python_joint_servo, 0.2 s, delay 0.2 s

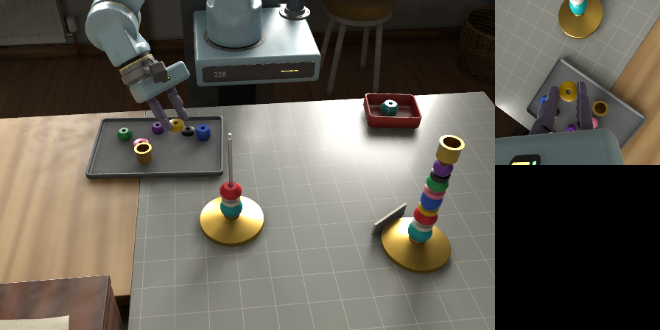R joints 9 37 -29 110 57 65 34, 567 -159 110, 46 41 -79, 66 -75 0, 28. Torso joints 449. Camera 1293 -91 656, -74 8 -67, 10 100 0
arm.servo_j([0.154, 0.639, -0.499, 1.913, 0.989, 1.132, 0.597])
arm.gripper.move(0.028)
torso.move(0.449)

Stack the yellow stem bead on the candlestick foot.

arm.servo_j([-0.057, 0.617, -0.594, 1.707, 0.952, 1.072, 1.072])
arm.gripper.move(0.000)
